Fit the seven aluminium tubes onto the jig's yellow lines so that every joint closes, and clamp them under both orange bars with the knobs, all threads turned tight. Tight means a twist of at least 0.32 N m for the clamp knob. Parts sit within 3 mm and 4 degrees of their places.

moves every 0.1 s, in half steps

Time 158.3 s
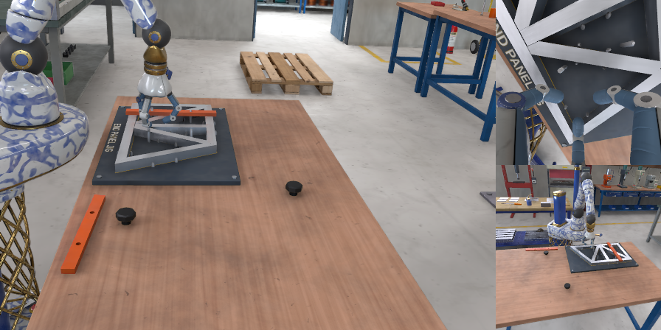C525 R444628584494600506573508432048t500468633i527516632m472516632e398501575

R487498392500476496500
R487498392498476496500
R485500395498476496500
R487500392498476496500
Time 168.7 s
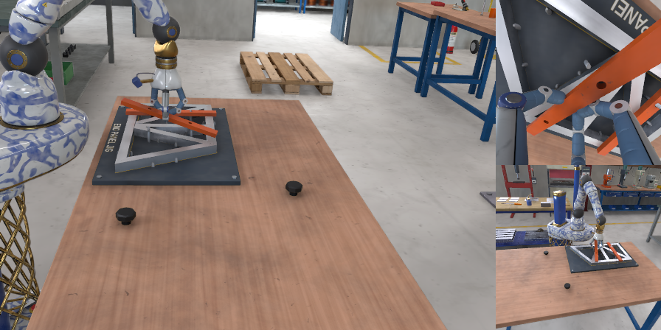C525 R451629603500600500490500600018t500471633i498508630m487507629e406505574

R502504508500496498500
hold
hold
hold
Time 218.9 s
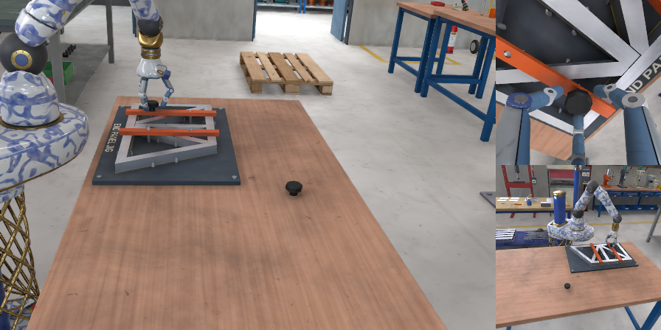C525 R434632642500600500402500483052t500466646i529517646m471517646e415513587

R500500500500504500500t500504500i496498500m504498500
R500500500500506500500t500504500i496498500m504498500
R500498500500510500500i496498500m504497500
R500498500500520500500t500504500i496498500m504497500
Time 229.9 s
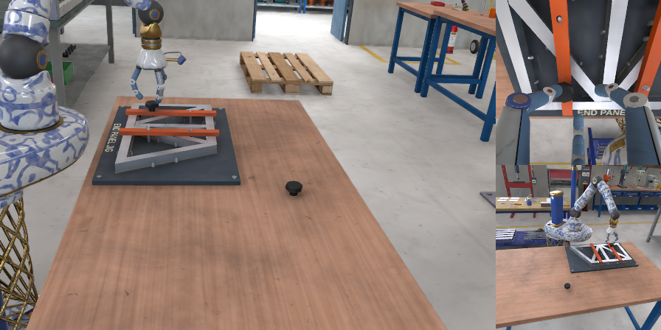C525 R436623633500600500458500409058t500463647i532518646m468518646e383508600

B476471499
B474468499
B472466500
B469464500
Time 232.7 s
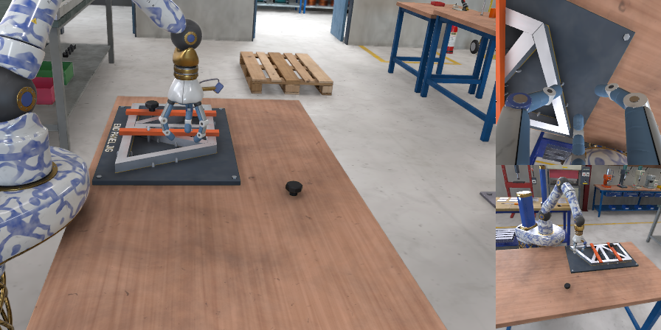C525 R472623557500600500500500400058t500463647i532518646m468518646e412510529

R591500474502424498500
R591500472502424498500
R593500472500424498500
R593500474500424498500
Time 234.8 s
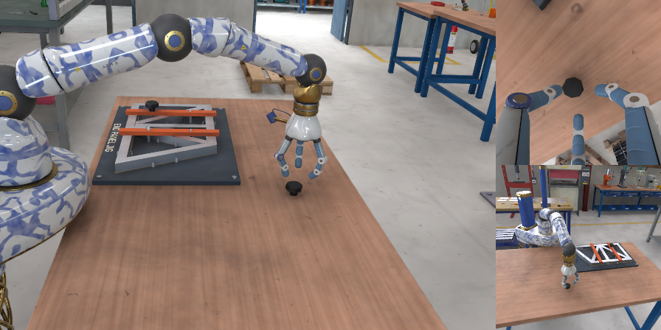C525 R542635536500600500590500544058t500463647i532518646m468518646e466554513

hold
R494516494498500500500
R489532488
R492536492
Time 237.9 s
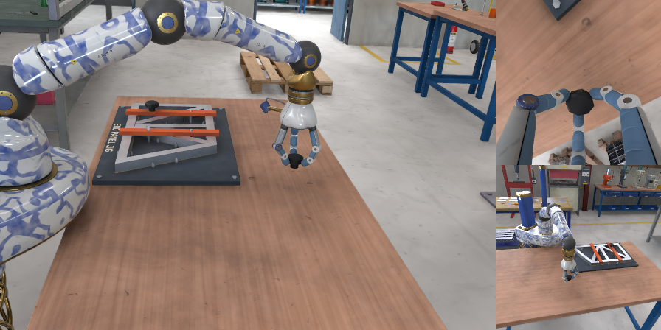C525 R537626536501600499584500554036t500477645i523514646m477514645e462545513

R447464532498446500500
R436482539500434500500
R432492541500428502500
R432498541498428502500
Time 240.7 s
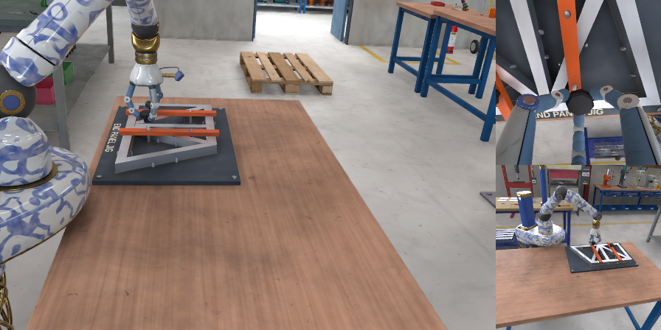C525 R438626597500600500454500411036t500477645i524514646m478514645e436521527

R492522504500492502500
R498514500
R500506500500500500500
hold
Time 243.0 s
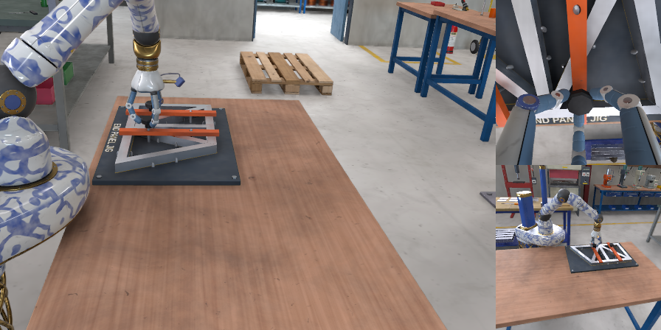C525 R439631600501600499456499410036t500477645i524514646m478514645e438526531

R500506500
R500506500
R500500500
hold
hold
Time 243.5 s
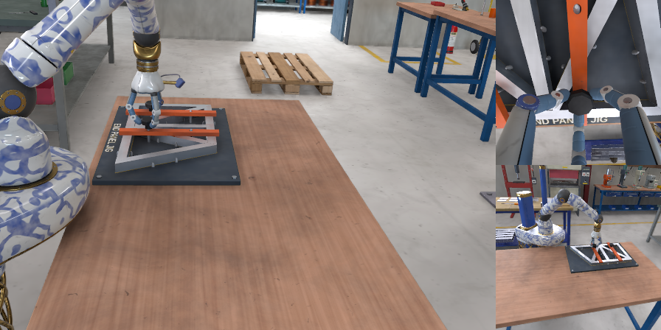C525 R439631600501600499456499410036t500477645i524514646m477514645e438526531

hold
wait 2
R500500500500516500500
R500500500500534500500
R502500498500552500500
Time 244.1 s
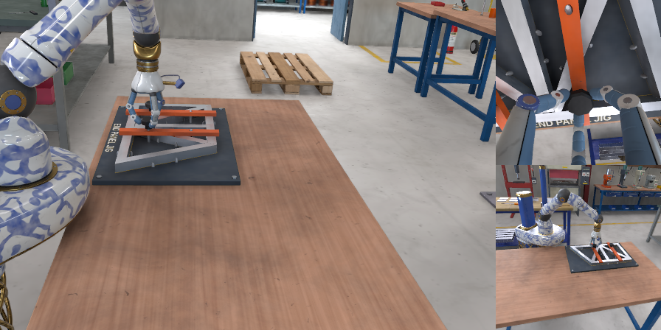C525 R439631600501600499445499416036t500477645i524514646m478514645e437525531

R502500498500572500500
R502500498500590500500
R502500498500604500500
R502500496500608502500
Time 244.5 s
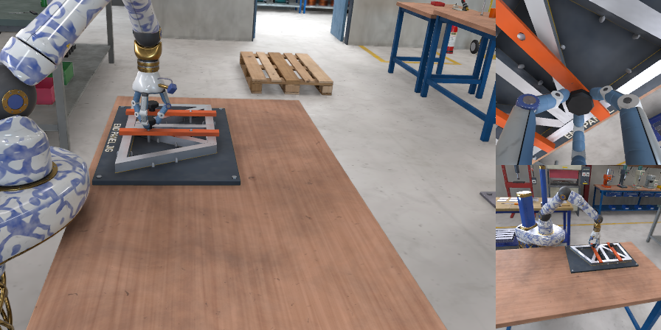C525 R439631599500600499405500469036t500477645i524514646m477514645e432523533

R502502496500608502500
R502502496498612500500
R500502496498610500500
R500502496500610500500
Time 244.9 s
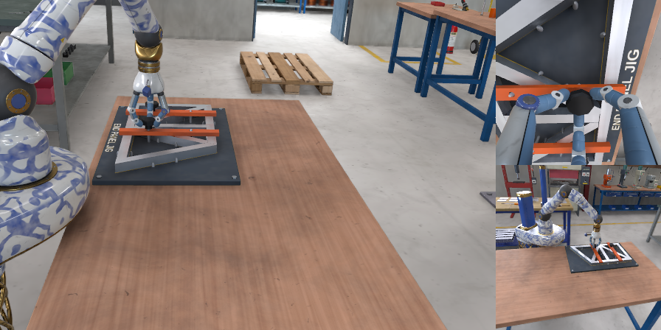C525 R439631599499600499409499541036t500477645i524514646m477514645e425520535

R498502496500608502500
R498502496500608502500
R498502496500610500500
R498502496500610500500
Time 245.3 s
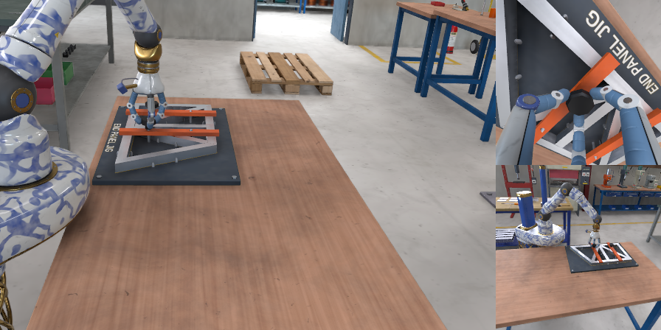C525 R439631598499600501480499598036t500477645i524514646m478514645e419518537

R498502498500612502500
R496502498500612502500
R496502500500608502500
R496502500500610502500
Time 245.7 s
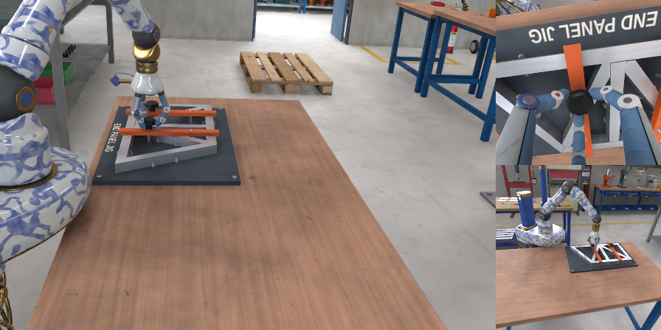C525 R438631598500600502561499580036t500477645i524514646m478514645e412517540

R498502500500610500500
R498502502498610500500
R498502502500610502500
R498502502500610502500
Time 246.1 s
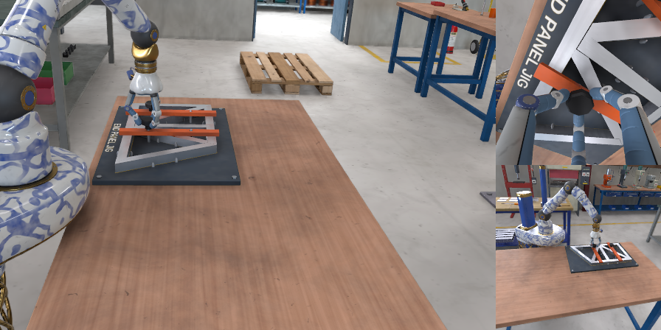C525 R438631599501600501600499506036t500477645i524514646m478514645e405518543

R500502502500608500500
R500502502500610500500
R502502504500610500500
R502502504500610500500
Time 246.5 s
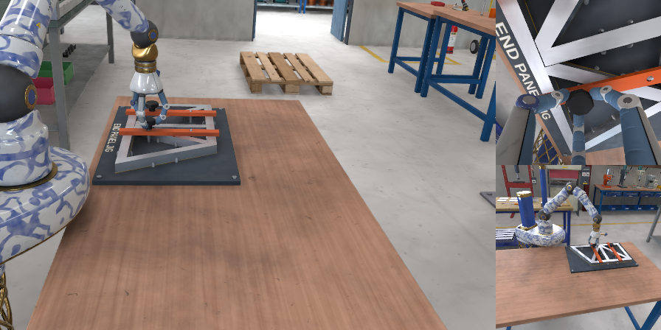C525 R438632599501600500572499430036t500477645i524514646m477514645e398520547

R502502502500610500500
R504502502500610500500
R504502502500608500500
R504502502500590500500
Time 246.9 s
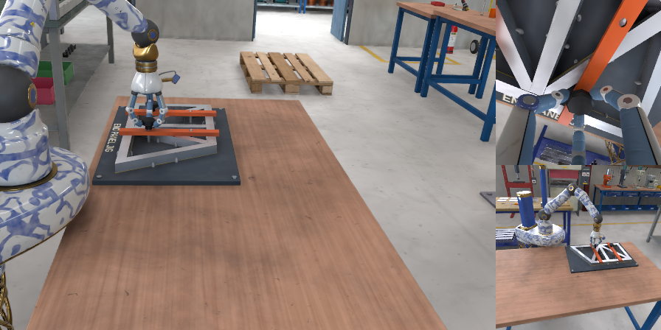C525 R438632600501600499496499400036t500477645i524514646m477514645e392524550

R504502500500568500500
R504502500500538500500
R502502500500512500500
hold
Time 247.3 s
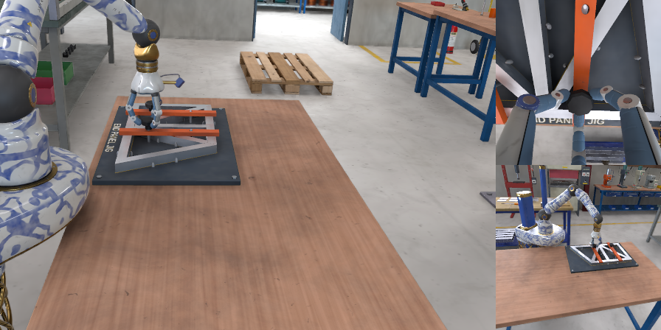C525 R439632600501600499464499407036t500477645i524514646m477514645e389525552

hold
R500500500500500500500
hold
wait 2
R502500500500498500500t500519491i472485484m526486486
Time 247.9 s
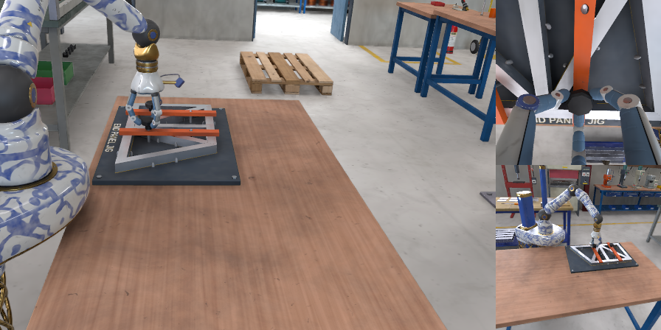C525 R439632600501600499463499407036t500477645i524514646m477514645e389525552

R504502500t500503499i495497499m505497499
R502502500500498500500t500499500i501500500m500501500
R502502500500496500500t500499500i501500500m500501500
R502502500500492500500t500499500i501500500m500501500
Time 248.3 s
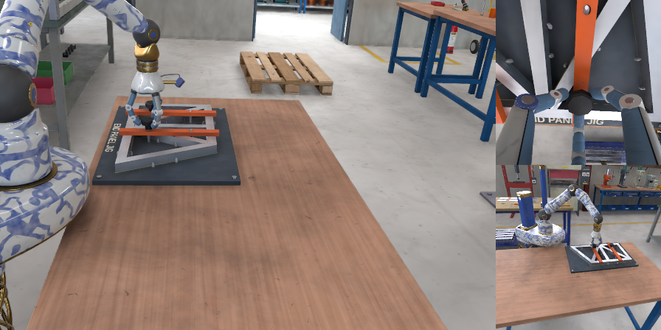C525 R439632600501600499466499406041t500474646i525516646m475515646e390525552

R502502500500486500500t500498500i502500500m499501500
R500502500500472500500t500490500i507503500m494503500
R500502500500456500500t500490500i508503500m493504500
R498500498502438498500i505502500m493504500
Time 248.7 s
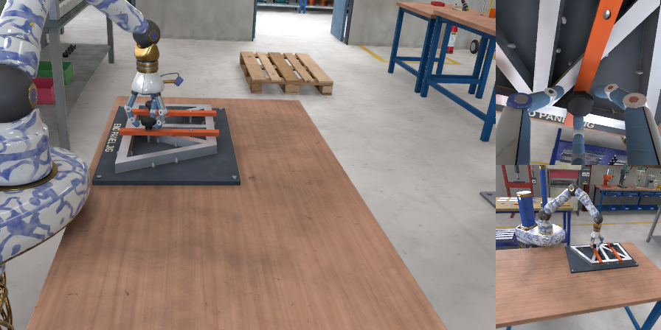C525 R439632600501600499492499400056t500465646i532519646m469518646e391524551

R498498498502420498500t500497501i501500501m498501501
R498498498500404500500
R500500498500396500500
R500500498500390500500
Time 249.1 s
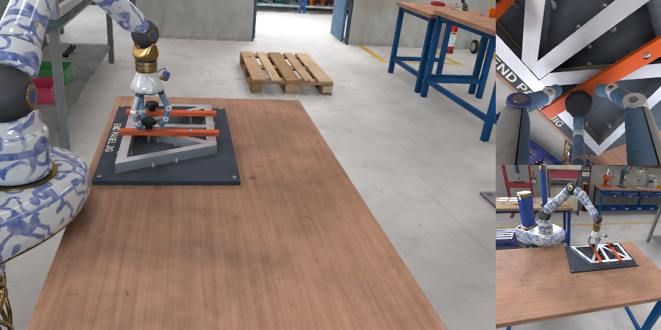C525 R439632599502600500562499422058t500463647i532518647m468519647e396521548

R500500496500388500500
R500498498500388500500
R502498498500390500500
R502500498498390500500
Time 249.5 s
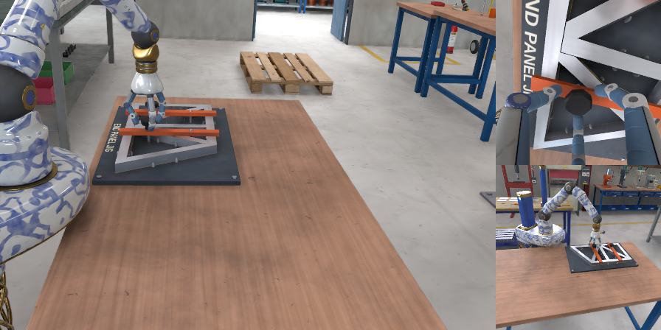C525 R439632599501600501600499496058t500463647i532518647m468519647e404519544

R502500500498390500500
R500500500500388500500
R500500500500390500500
R500500500500388500500
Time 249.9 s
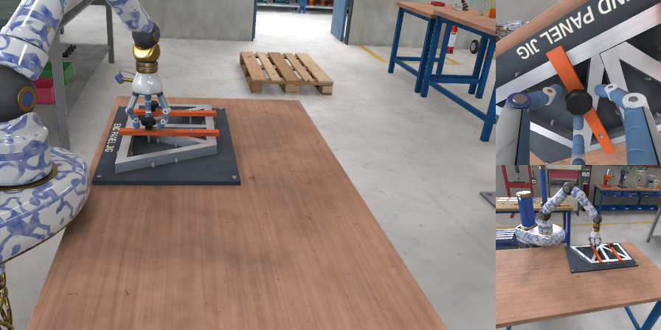C525 R439632599500600501568499573058t500463647i532518647m468519647e410518541

R500500500500388500500
R500498500500390500500
R500498500500390500500
R500500500500390498500
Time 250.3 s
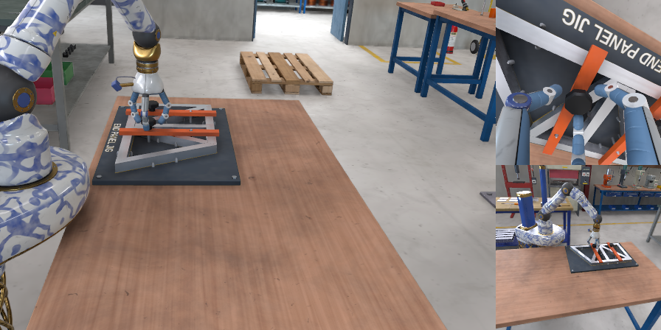C525 R439632599500600500500500600058t500463647i532518647m468519647e417518538

R500500498500390498500
R500500498500390500500
R500500500500390500500
R500500500500390500500
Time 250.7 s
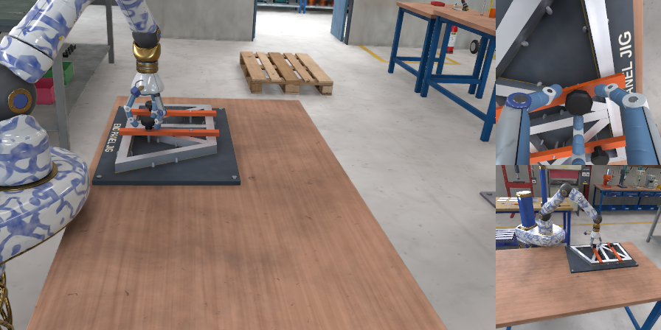C525 R439632599500600500418500558058t500463647i532518647m468519647e424519536

R500500500500390500500
R500500500500388500500
R500500500502392498500
R500500500502408500500
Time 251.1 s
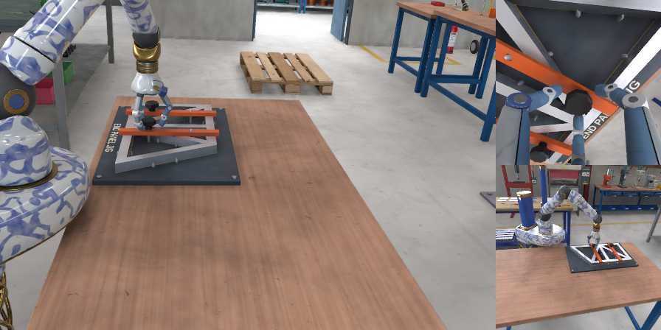C525 R439632599500600501402500479058t500463647i532518647m468518647e430522533

R500500500500430500500
R500500500500464500500
R498500500500490500500
hold
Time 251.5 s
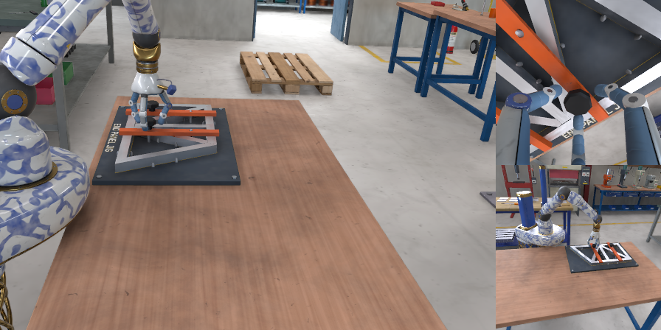C525 R439632599500600500410500456058t500463647i532518647m468518647e433523532

R500500500500500500500
hold
Rt500503500i497498500m503498500
Rt500505500i495497500m505497500
R500498500500502500500t500505500i495497500m505497500
Rt500505500i495497500m505497500
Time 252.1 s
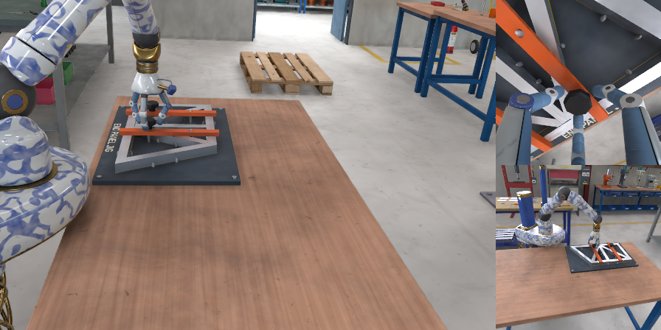C525 R439632599500600500410500457048t500468647i528516647m472516647e433523532

R500500498500504500500t500505500i495497500m505497500
R500500498500506500500t500505500i495497500m505497500
R500500500500510500500t500501500i495497500m505497500
R500500500500520500500t500507497i491495496m509495496
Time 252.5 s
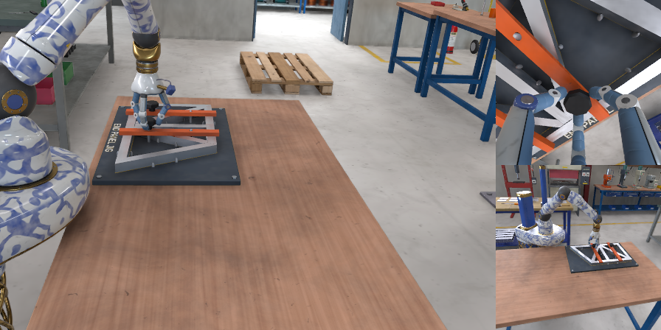C525 R439632599500600500408500460040t500471647i524514648m476514647e433523532

R500500500500534500500t500521491i475486486m524486486
R502500500500558500500t500532483i462479472m536478473
R502498500500578500500t500534481i460478468m539476469
R500498500500596500500
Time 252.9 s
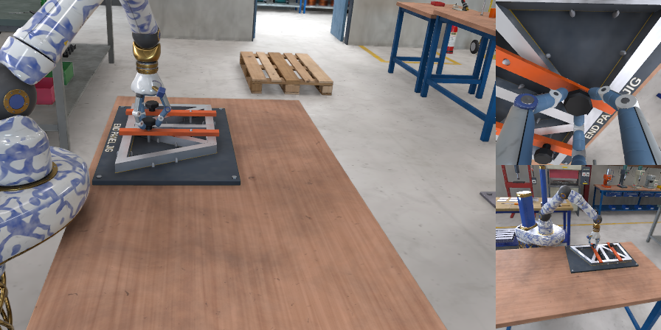C525 R439632599500600500400500502036t500474646i522513646m478514646e429521533

R500498500500606500500
R502498500500612500500
R502498500500614502500
R502498500500612502500
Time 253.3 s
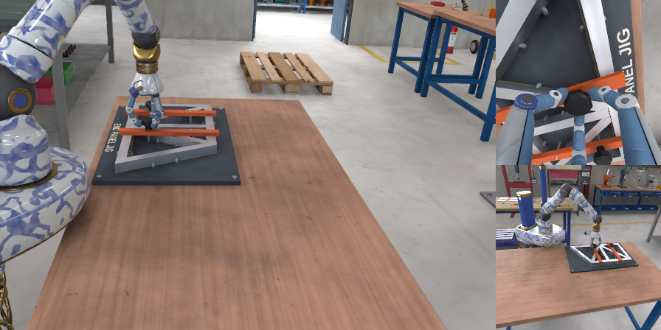C525 R439632599500600501435500576036t500474646i522513646m478514646e422519536

R502498500498612500500
R502498500498614500500
R502498498500612500500
R502498498500612500500
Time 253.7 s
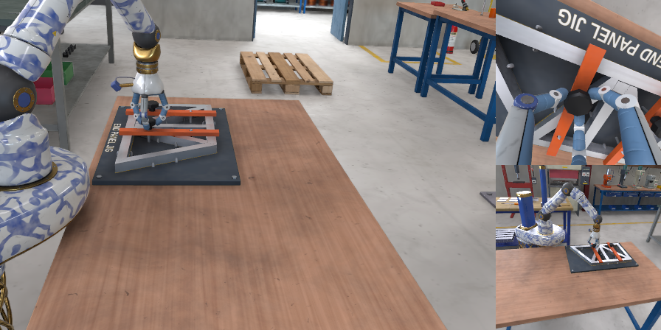C525 R439632599500600500516500599036t500474646i523513646m479514646e416519539

R502498498500612500500i460477468m537474470
R502498498500612502500
R502498498500614502500
R502498498500612500500
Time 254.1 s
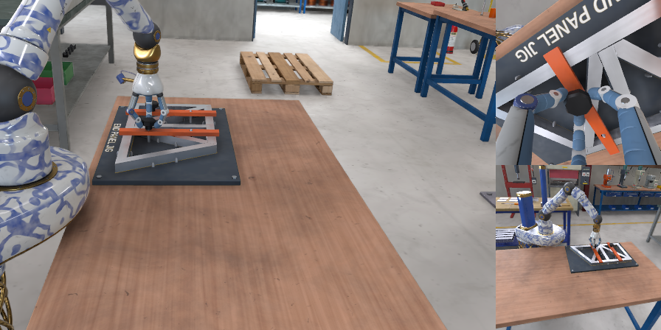C525 R439632599500600500585500552036t500474646i522513646m479514646e410519542

R500498498500614500500
R500498498500614500500
R502498498500612500500
R502498498500612500500
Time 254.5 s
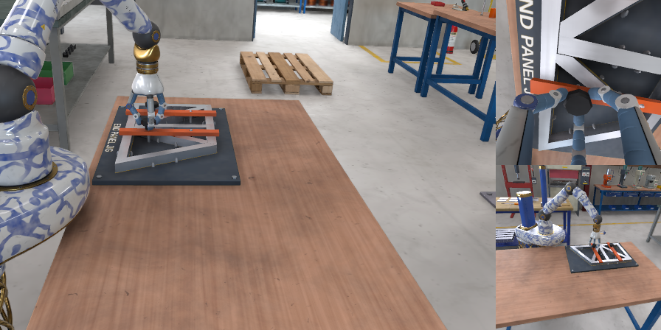C525 R439632599500600500595500468036t500474646i522512646m478514646e403520545

R502498498500612500500
R500498498500612500500
R500498500500614500500
R502498500502614500500
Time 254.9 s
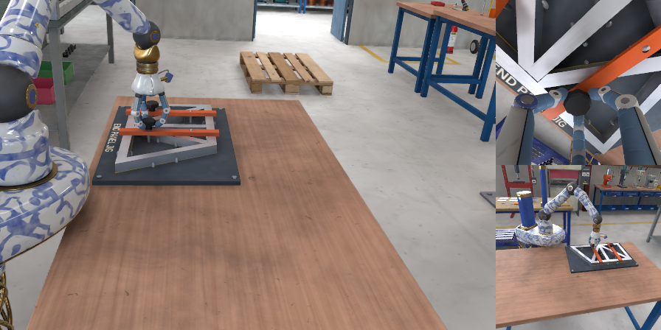C525 R439632599500600500536500407036t500474646i522513646m478514646e396522549

R502498500502608500500
R502498500500590500500
R502498500500568500500
R502498500500536500500
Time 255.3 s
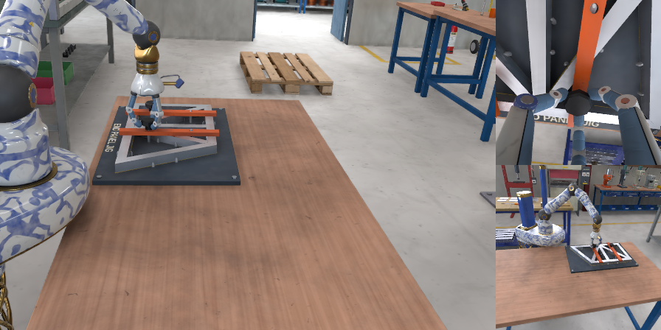C525 R439632599500600500469500405036t500474646i522513646m478514646e391524551

R502498500500512500500
hold
hold
Rt500517493i477487488m521485488
R502498500500496500500t500501500i499500500m501500500
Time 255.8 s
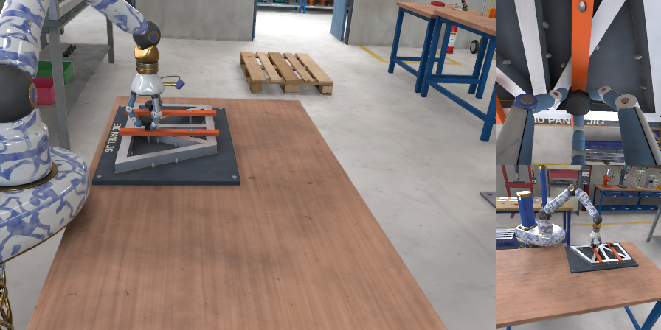C525 R439632599500600500463500407036t500474646i522513646m478514646e390524551

Rt500499500i501500500m499500500
R502498500500494498500t500499500i501500500m499500500
R500498500500490498500t500498499i501500499m500500499
R500500500500486500500t500498499i502500499m500500499
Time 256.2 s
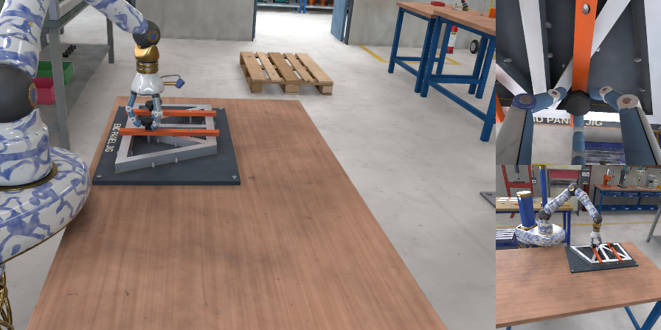C525 R439632599500600500467500405042t500471646i524515647m475515647e390524551

R500500500500474500500t500492500i508504500m494504500
R500500500500458500500t500493501m492505500
R500500498500438500500m494503500
R500498498500420500500m498501500
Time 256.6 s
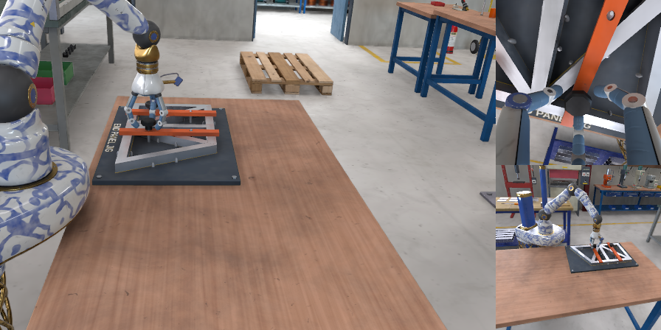C525 R439632599500600500499500400057t500464646i531518647m468519646e393523550

R500498500500404500500
R500500500500394500500
R500500500500392500500
R500500500500390500500
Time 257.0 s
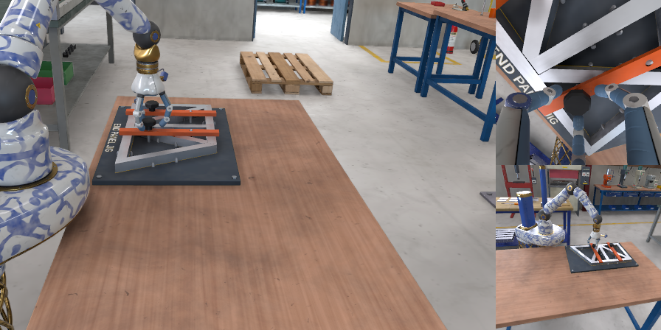C525 R439632599500600500570500429058t500464646i532518647m468519646e399521547

R500498500500390500500
R500498500500390500500
R500500500500388500500
R500500500500388500500
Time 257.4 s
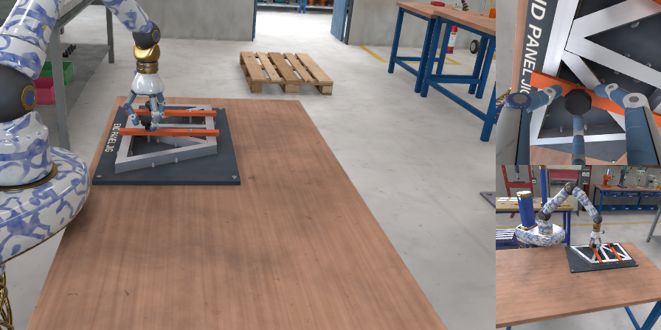C525 R439632599501600500600500506058t500464646i532518647m468519646e406519544

R500500500500388500500
R500500498500388500500
R500500498500388500500
R500498500500390500500
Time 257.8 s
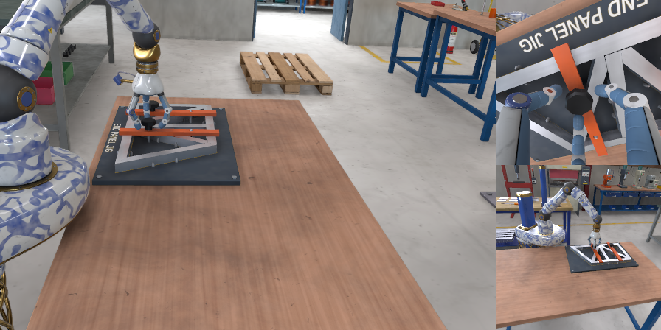C525 R439632599501600500560500580058t500464646i532518647m468519646e412518541

R500498500500390500500
R500500500500390500500
R498500500500388500500
R500500500500388500500
